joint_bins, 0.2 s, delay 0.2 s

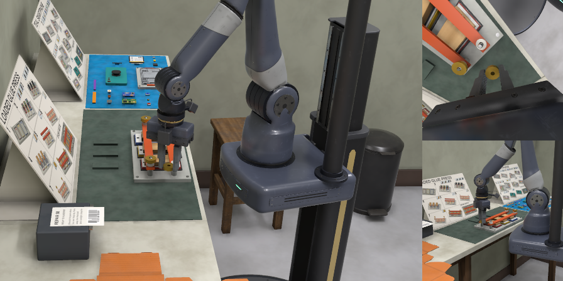R joints -7 21 118 0 41 -42, 358 38 71, 0 0 -100, -76 65 0, 28. Torso joints 513. Base. Camera 871 1489 900, -36 -82 -44, -93 36 7

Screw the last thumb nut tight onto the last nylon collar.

133 120 129 128 135 58 39 128 128 128 128
